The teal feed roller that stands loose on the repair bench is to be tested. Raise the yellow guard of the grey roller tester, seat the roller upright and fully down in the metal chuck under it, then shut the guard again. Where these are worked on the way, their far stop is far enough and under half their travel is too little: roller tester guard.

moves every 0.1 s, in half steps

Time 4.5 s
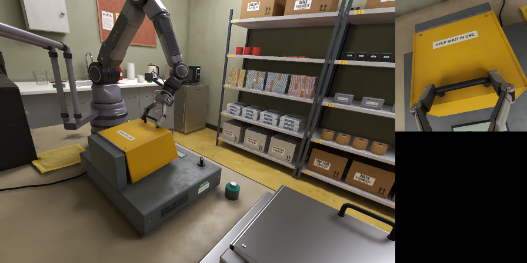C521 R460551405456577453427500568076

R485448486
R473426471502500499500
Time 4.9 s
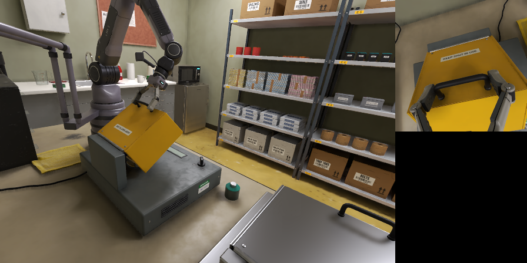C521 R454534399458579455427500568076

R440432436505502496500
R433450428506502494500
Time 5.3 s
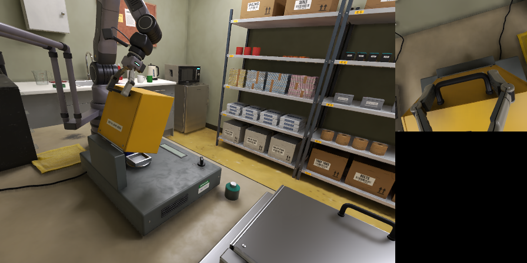C521 R440523384462584460427500569075

R429498421511500490500
R443510437509500490500
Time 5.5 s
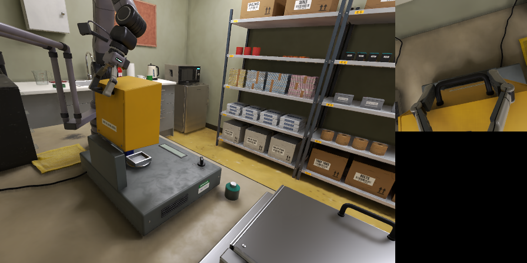C521 R433523376466587464427500568075

R459514455506500494500
R476514472503500497500
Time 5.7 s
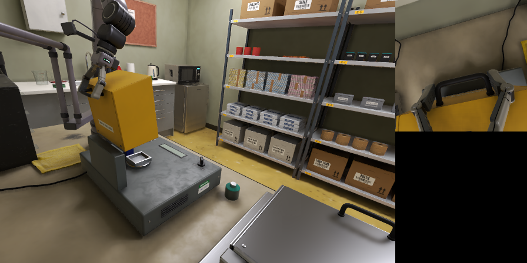C521 R429524372468588466427500568075

R487510486501500497500
R496508493
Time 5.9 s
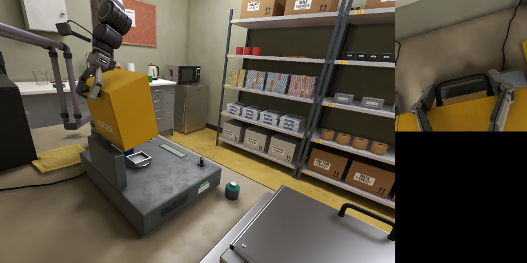C521 R428524372468589466427500568075

hold
hold
R497506497500500500517
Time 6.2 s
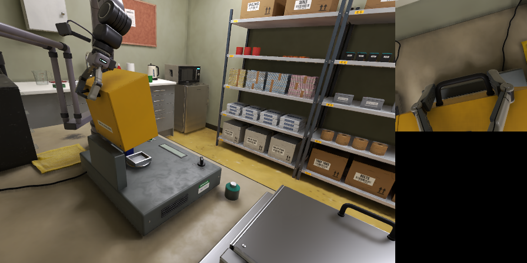C521 R428524372468589466427500568075

R497504497
hold
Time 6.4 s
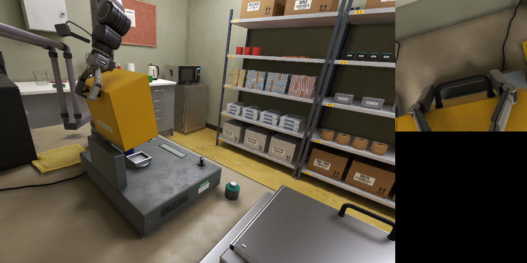C521 R428525371468589467427500568082

hold
hold
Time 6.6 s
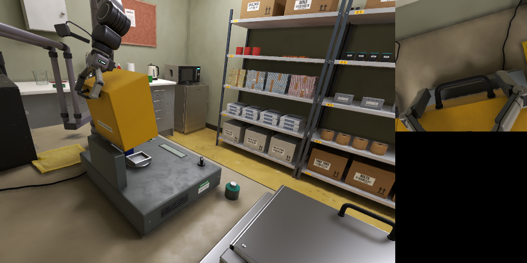C521 R428525371468589467427500568092

hold
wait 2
R504476505
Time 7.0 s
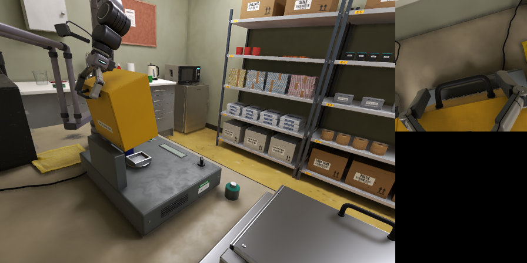C521 R428525371468589467427500568092

R513450508500498500500
R534436506498488501500
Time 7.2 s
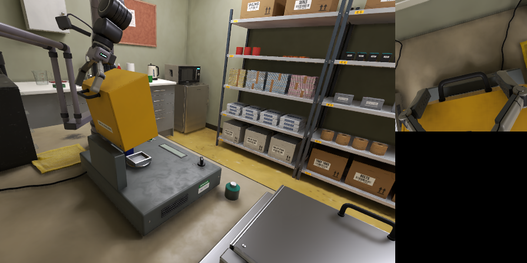C521 R429519372469589466427500568092

R552432499494478502500
R570442489494468502500
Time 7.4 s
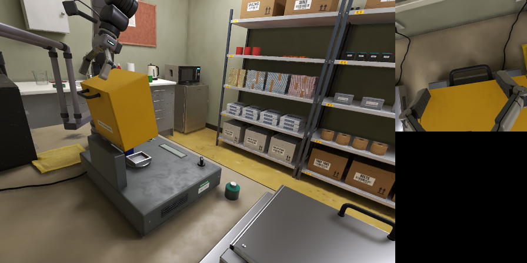C521 R435512372471588462421501562092

R583458478495464504500
R594476472496464506500
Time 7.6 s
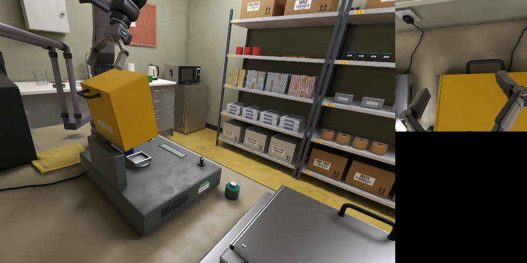C521 R444507370475587457414500550092

R602490470497466505476
R604508471499468504500
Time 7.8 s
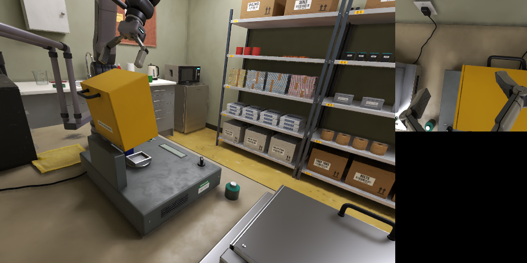C521 R455505366479586453408499538091

R605522475499470503500
R602538484499472503500
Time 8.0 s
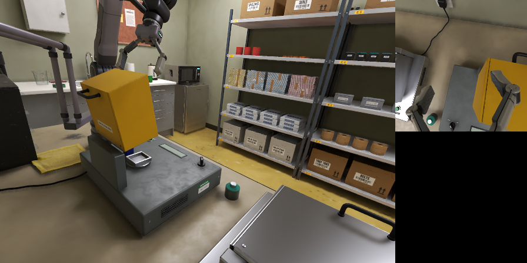C521 R467508363484585450404497527079

R595550495501472502500
R589562508503474501500
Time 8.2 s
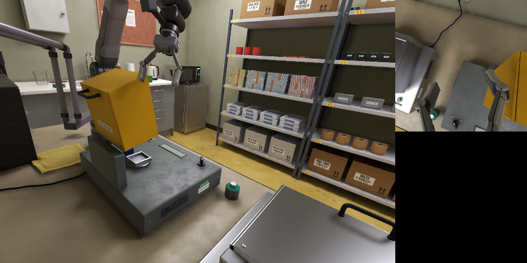C521 R477513363488585449402496517068

R582572517502476499500
R574578526502478499500
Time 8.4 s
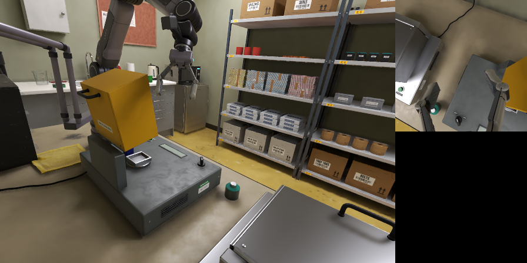C521 R487521364492586449400496508068

R570580531502478499500
R567580534502480499500
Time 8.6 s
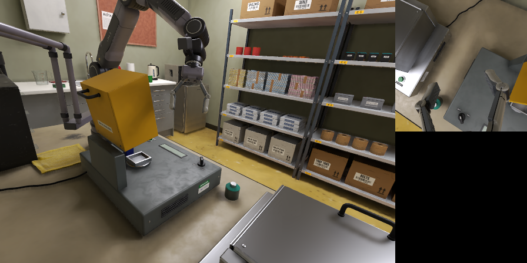C521 R495530367497586449400496499068

R563582536504482499500
R561584536506480498500
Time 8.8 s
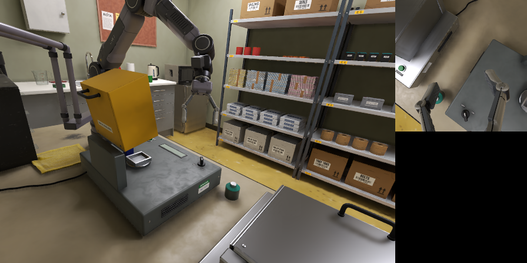C521 R502539371500587450400496493068

R559586537504480499500
R557586538504480499500
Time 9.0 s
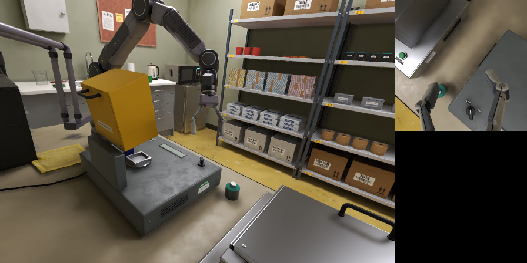C521 R507546374503587452401496487068

R557586538504480499500
R557586538501478497500
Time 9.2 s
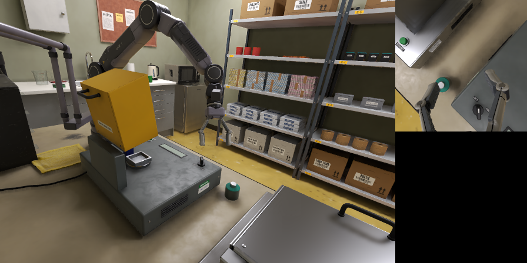C521 R513555378507588453402497479068

R555588538501476497500
R553588537503476497500
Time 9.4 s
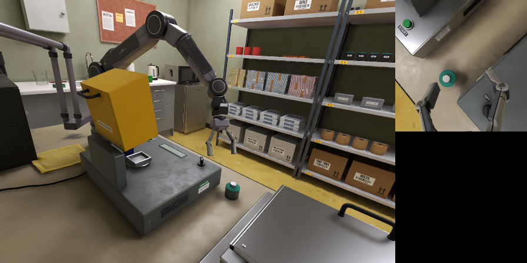C521 R520565383512588454404498471068

R549586534501476497500
R537570523501482497500
